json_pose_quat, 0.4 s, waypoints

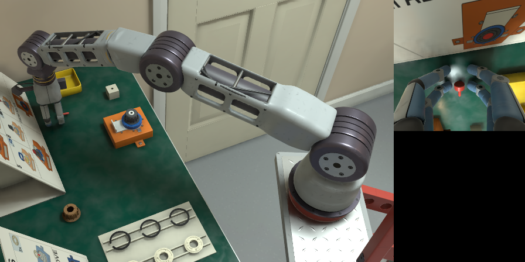R 1009 -296 15, 0 0 -100, 32 -95 0, 30, tips 18 -23 146, 18 23 147, -18 23 146, -18 -23 147. Camera 659 692 1165, -5 -64 -77, -100 0 6
{"arm": {"position": [1.009, -0.296, 0.015], "rotation": [0.000, -0.987, -0.164, 0.001], "gripper": 0.030, "thumb": [0.018, -0.023, 0.146], "index": [0.018, 0.023, 0.147], "middle": [-0.018, 0.023, 0.146], "ring": [-0.018, -0.023, 0.147]}}

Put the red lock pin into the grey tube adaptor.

{"arm": {"position": [1.008, -0.297, 0.015], "rotation": [0.003, -0.986, -0.165, 0.002], "gripper": 0.016, "thumb": [0.018, -0.018, 0.146], "index": [0.018, 0.014, 0.147], "middle": [-0.018, 0.016, 0.146], "ring": [-0.018, -0.014, 0.147]}}
